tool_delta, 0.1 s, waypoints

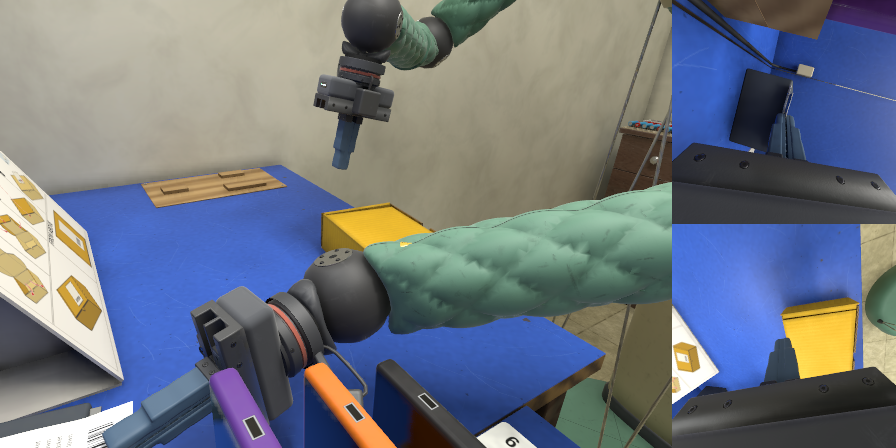R 14 187 676, -18 98 -10, 86 21 46, 0. L -137 265 220, -74 17 -66, -13 -99 -11, 0. Base. Camera 1145, 1 40 92, 100 -3 0

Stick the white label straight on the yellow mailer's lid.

R500500500500500500500 L500497499500501499502 B500500499
